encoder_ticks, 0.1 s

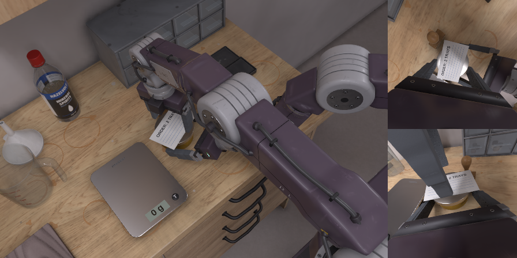R joints -38 84 77 21 -39 -8, 583 152 931, 78 33 -53, 39 -92 0, 110. L joints -1 77 36 4 65 -68, 601 164 997, 3 -7 -100, -92 -39 0, 88. Torso joints 830. Camera 114 416 1794, 45 -29 -84, -63 -77 -7
1611,2999,2919,2286,1601,1953,110,2041,2928,2457,2098,2787,1272,88,830

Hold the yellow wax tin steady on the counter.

1610,3001,2919,2286,1600,1953,110,2050,2824,2599,2100,2751,1259,88,830
